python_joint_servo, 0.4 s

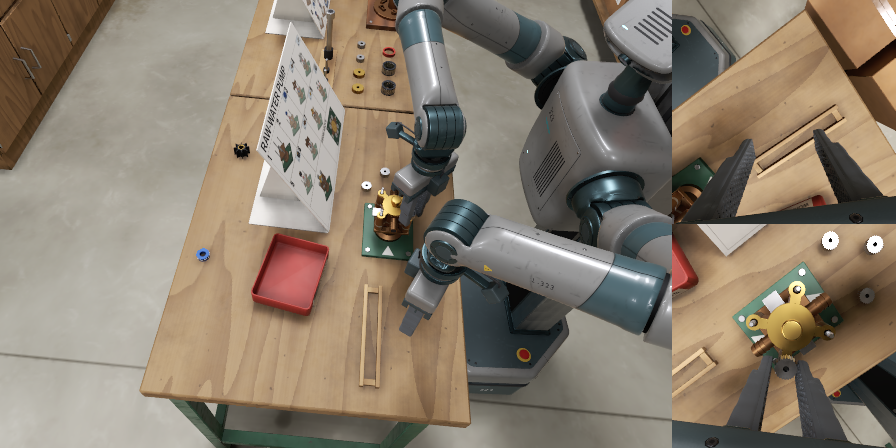R joints 118 -3 -96 98 -62 80 -34, 435 153 129, 0 -1 -100, -75 -66 1, 28. L joints -12 132 17 119 127 -72 4, 448 393 172, 1 0 -100, 51 86 0, 69. Torso joints 571. Base. Camera 630 733 944, -4 -56 -83, -100 -2 6
right.servo_j([2.067, -0.058, -1.679, 1.707, -1.087, 1.390, -0.602])
right.gripper.move(0.028)
left.servo_j([-0.210, 2.300, 0.300, 2.084, 2.215, -1.254, 0.070])
left.gripper.move(0.069)
torso.move(0.571)
base.move(0.000, 0.000, 0.000)

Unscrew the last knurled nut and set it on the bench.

right.servo_j([2.078, -0.070, -1.665, 1.743, -1.091, 1.375, -0.552])
right.gripper.move(0.027)
left.servo_j([-0.203, 2.294, 0.295, 2.087, 2.213, -1.256, 0.069])
